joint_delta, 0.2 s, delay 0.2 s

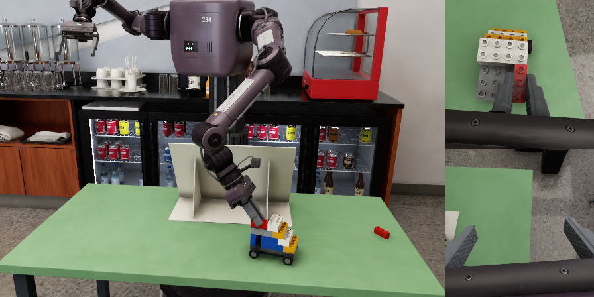R joints 90 128 -61 136 -66 29 -95, 345 -395 545, 60 28 -75, 46 -89 4, 110. L joints 68 27 -113 57 -77 -26 46, 480 379 115, -7 59 -81, 99 11 -1, 14. Torso joints 860. Base. Camera 1428 721 633, -86 -42 -29, -44 90 1

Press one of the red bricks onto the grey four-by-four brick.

R498495501500500497504500 L489494497482521502485493
